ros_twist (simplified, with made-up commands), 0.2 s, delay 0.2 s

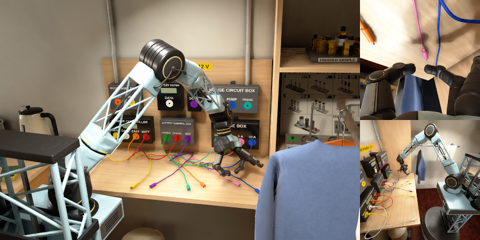R 590 -425 61, -19 -25 -95, 65 -76 6, 19, tips 0 -22 158, 30 125 157, 0 20 160, -30 125 157. Base. Camera -755 -720 836, 87 34 -35, 35 -94 -5

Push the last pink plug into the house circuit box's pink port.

twist: {linear: {x: 0.000, y: -0.002, z: -0.004}, angular: {x: 0.00, y: 0.00, z: 0.00}}
gripper: {position: 0.018}
thumb: {thumb_x: 0.000, thumb_y: 0.000, thumb_z: 0.000}
index: {index_x: 0.000, index_y: 0.000, index_z: 0.000}
middle: {middle_x: 0.000, middle_y: 0.000, middle_z: 0.000}
ring: {ring_x: 0.000, ring_y: 0.000, ring_z: 0.000}
cmd_vel: {linear: {x: 0.000, y: 0.000}, angular: {z: 0.00}}
